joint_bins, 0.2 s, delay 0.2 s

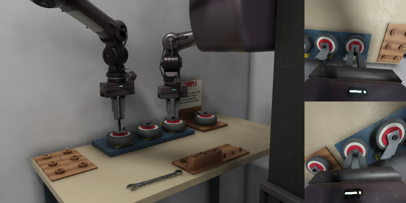R joints 72 13 -91 68 -78 -15 156, 509 -39 920, 0 0 -100, 21 98 0, 19. L joints 90 42 -111 98 -68 -3 154, 468 199 960, 0 0 -100, -15 99 0, 11. Torso joints 860. Base. Camera -447 506 1202, 88 -42 -20, -44 -90 -3

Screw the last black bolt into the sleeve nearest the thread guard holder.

135 127 116 131 134 137 49 45 128 128 128 128 128 128 128 1 128 128 128 128
